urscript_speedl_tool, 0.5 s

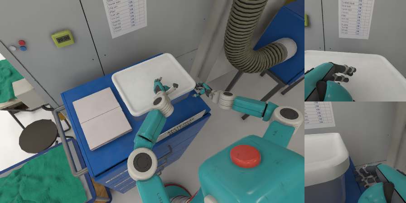R 217 658 464, -81 57 14, 15 -2 99, 52, tips 10 0 82, 14 64 83, 3 59 82, -8 58 81, -17 55 73. L 79 571 433, 58 51 64, 74 0 -68, 63, tips 10 8 81, 14 -68 83, 2 -70 83, -12 -67 82, -24 -65 69. Camera 707, 3 86 52, 100 -3 0

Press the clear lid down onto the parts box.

speedl(in_tool([0.036, -0.011, -0.139, 0.00, 0.00, 0.00]), a=5) # right
rq_move(0) # right
set_thumb([0.000, -0.006, -0.001]) # right
set_index([0.000, 0.005, -0.001]) # right
set_middle([0.000, 0.009, 0.000]) # right
set_ring([0.000, 0.013, -0.001]) # right
set_little([-0.002, 0.017, -0.007]) # right
speedl(in_tool([0.047, 0.098, -0.130, 0.00, 0.00, 0.00]), a=5) # left
rq_move(0) # left
set_thumb([0.000, 0.000, 0.000]) # left
set_index([0.000, 0.000, 0.000]) # left
set_middle([0.000, 0.000, 0.000]) # left
set_ring([0.005, -0.005, -0.002]) # left
set_little([0.015, -0.009, -0.003]) # left
